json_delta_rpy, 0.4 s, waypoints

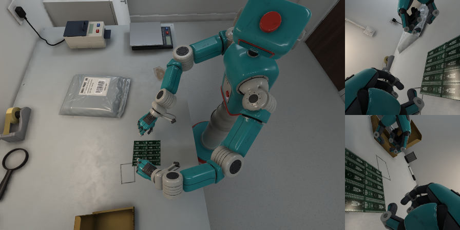R 454 155 51, 32 15 -94, 67 66 33, 3, tips 23 24 70, 11 46 73, 4 29 49, -6 27 44, -14 26 40. L 462 288 52, 31 -15 -94, -68 66 -33, 4, tips 22 -24 70, 11 -46 73, 4 -29 49, -6 -26 44, -14 -26 40. Camera 399 421 687, -9 -47 -88, -99 11 4

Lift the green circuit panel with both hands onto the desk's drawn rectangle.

{"right": {"position": {"x": -7.3, "y": -2.2, "z": 19.2}, "grip": 0.19, "thumb": {"thumb_x": -12.3, "thumb_y": -8.8, "thumb_z": 2.0}, "index": {"index_x": -0.3, "index_y": 0.1, "index_z": 0.3}, "middle": {"middle_x": 0.7, "middle_y": 0.1, "middle_z": -0.2}, "ring": {"ring_x": 0.0, "ring_y": 0.0, "ring_z": 0.1}, "little": {"little_x": 0.2, "little_y": 0.0, "little_z": 0.3}}, "left": {"position": {"x": -6.4, "y": 1.8, "z": 19.1}, "rotation": {"roll": -0.1, "pitch": 0.1, "yaw": 0.1}, "grip": 0.19, "thumb": {"thumb_x": -11.2, "thumb_y": 8.1, "thumb_z": 2.1}, "index": {"index_x": -0.4, "index_y": -0.1, "index_z": 0.0}, "middle": {"middle_x": -0.7, "middle_y": -0.1, "middle_z": -0.2}, "ring": {"ring_x": 0.0, "ring_y": 0.0, "ring_z": 0.1}, "little": {"little_x": 0.2, "little_y": 0.0, "little_z": -0.7}}}
